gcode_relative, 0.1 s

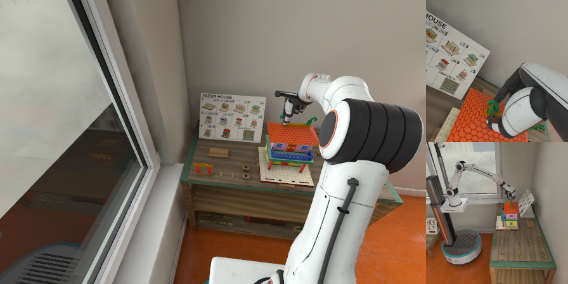R 789 -115 1065, 6 2 -100, 99 -13 5, 14, tips 21 42 177, 21 92 178, 9 62 104, -14 58 92, -31 56 83. Base. Camera 24 165 1615, 71 8 -70, 11 -99 0

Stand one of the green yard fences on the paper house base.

G91 G1 X-0.4 Y-0.1 Z2.0 A0.0 B0.0 C0.0 S13.6
M100 (middle) 0.3 -0.1 1.0
M100 (ring) 0.0 -1.1 1.2
